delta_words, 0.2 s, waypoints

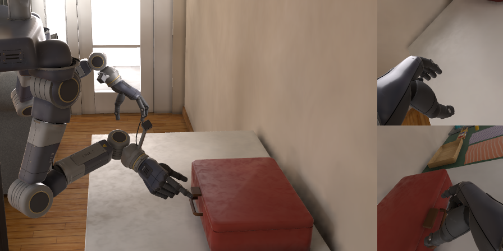R 8 753 1515, 86 50 12, 14 0 -99, 63, tips 15 -6 124, 15 100 125, 6 43 74, -10 40 66, -21 39 60. L -198 736 2041, 0 100 0, -100 0 2, 73, tips 15 -3 124, 21 -91 125, 4 -91 125, -13 -92 121, -27 -90 109. Base. Camera 858, 1 35 94, 100 -2 0

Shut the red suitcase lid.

R left 6 up 8 near 1 ccw 2 tipleft 1 open 2t500498500i500501500m500500500r500500500l500500500 L right 0 open 8t500504500i500496500m500496500r500496500l499494498 B500500500
